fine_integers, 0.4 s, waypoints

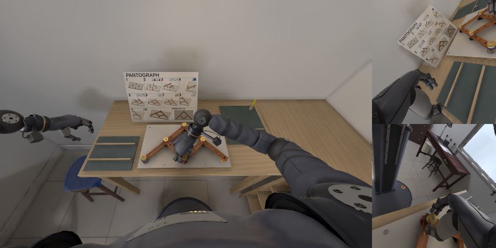R 359 -41 70, 0 0 -100, -51 86 0, 30, tips 15 25 124, 24 69 125, 6 70 125, -10 40 66, -22 39 59. L 502 412 152, 0 0 -100, -74 68 0, 41, tips 15 -19 124, 24 -75 125, 6 -75 125, -10 -40 65, -21 -39 59. Base. Head -9 53. Camera 124 -11 641, 60 -9 -80, -15 -99 0
35904,-4058,7014,-8373,30277,-22,2996,1518,2452,12419,2364,6917,12503,621,6979,12537,-999,4008,6599,-2161,3903,5917,50152,41243,15162,12657,-28745,51,4108,1491,-1894,12386,2380,-7514,12528,641,-7490,12519,-954,-4031,6548,-2105,-3882,5942,0,0,0,-1485,9206

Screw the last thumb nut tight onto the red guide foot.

36039,-3892,7069,-20325,23906,-4,1849,1543,3006,12394,2345,5949,12487,621,6469,12537,-1001,4013,6601,-2144,3898,5931,50200,41282,15138,12601,-28765,26,4068,1503,-1871,12388,2377,-7544,12525,638,-7497,12515,-957,-4033,6518,-2141,-3948,5869,1,-3,6,-1482,9206
